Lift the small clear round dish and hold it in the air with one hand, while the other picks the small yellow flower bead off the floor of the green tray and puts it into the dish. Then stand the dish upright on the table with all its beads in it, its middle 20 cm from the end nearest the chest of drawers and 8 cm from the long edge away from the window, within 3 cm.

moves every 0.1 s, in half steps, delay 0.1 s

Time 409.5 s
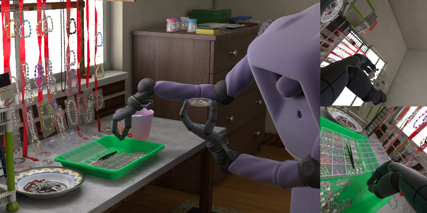C514 R468643721500600500402500478000t517537604i526544606m507544606e564605738 L532590623500400500600500494060t517498606i526422607m507422607e605621572

hold
hold
hold
hold
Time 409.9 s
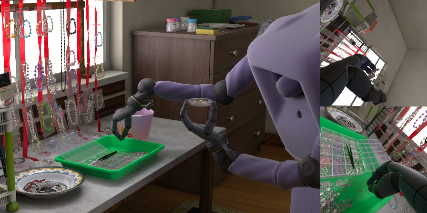C514 R468643721500600500402500478000t517537604i526544606m507544606e564605738 L532590623500400500600500494060t517498606i526422607m507422607e605621572

Rt500500499
Ri500499500
Ri500500499
Rt500501500i500500499
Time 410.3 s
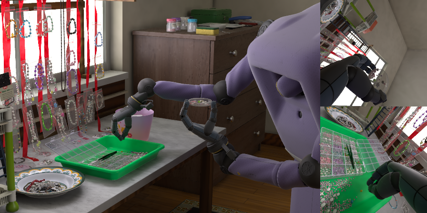C514 R468643721500600500402500478000t517536604i526544606m507544606e564605738 L532590623500400500600500494060t517498606i526422607m507422607e605621572

Rt500501500i500501500
Ri500500501
hold
hold
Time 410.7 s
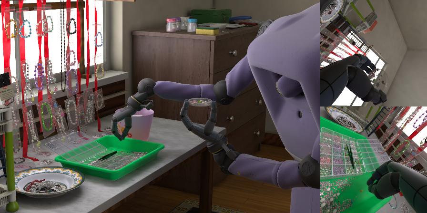C514 R468643721500600500402500478000t517536604i526544606m507544606e564605738 L532590623500400500600500494060t517498606i526422607m507422607e605621572

hold
hold
hold
hold
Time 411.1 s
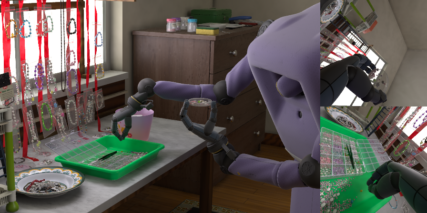C514 R468643721500600500402500478000t517536604i526544606m507544606e564605738 L532590623500400500600500494060t517498606i526422607m507422607e605621572

hold
hold
hold
hold
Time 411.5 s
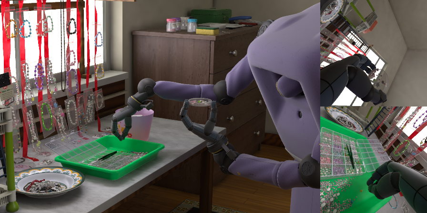C514 R468643721500600500402500478000t517536604i526544606m507544606e564605738 L532590623500400500600500494060t517498606i526422607m507422607e605621572

hold
hold
Ri500499500
hold
